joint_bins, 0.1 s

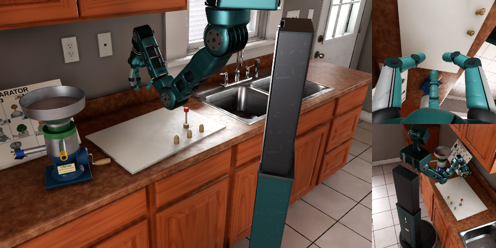R joints 27 36 113 -15 -110 -168, 492 -233 255, 0 -1 -100, -66 75 0, 40, tips 0 -28 153, 25 14 153, -25 14 152. Torso joints 804. Base. Camera -73 959 752, 26 -85 -46, -96 -29 1

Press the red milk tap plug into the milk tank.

139 120 131 127 131 130 71 128 128 128 128 128 128 128 128 128 128 128 128 128
